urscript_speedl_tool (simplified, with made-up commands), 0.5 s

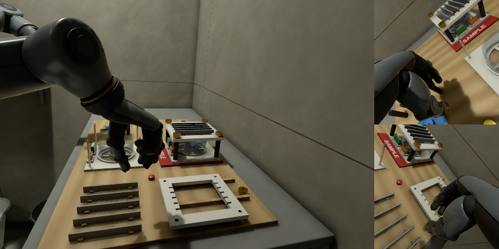R -86 202 374, 0 100 0, 76 0 65, 21, tips 17 28 123, 25 66 125, 6 66 124, -13 40 67. L -278 231 811, 1 100 -1, -97 0 -23, 36, tips 17 -19 123, 26 -72 125, 6 -71 125, -13 -40 67. Base. Camera 1171, 2 31 95, 100 -7 0

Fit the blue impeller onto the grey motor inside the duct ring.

right: speedl(in_tool([0.000, 0.000, 0.000, 0.00, 0.00, 0.00]), a=5)
right: rq_move(199)
right: set_thumb([0.000, 0.000, 0.000])
right: set_index([0.000, 0.000, 0.000])
right: set_middle([0.000, 0.000, 0.000])
right: set_ring([0.000, 0.000, 0.000])
left: speedl(in_tool([-0.152, 0.020, 0.048, -0.01, -0.03, -0.20]), a=5)
left: rq_move(188)
left: set_thumb([0.000, -0.012, 0.000])
left: set_index([0.000, 0.005, 0.000])
left: set_middle([0.000, 0.005, -0.002])
left: set_ring([0.000, 0.000, -0.003])
set_base([0.000, 0.000, 0.000])
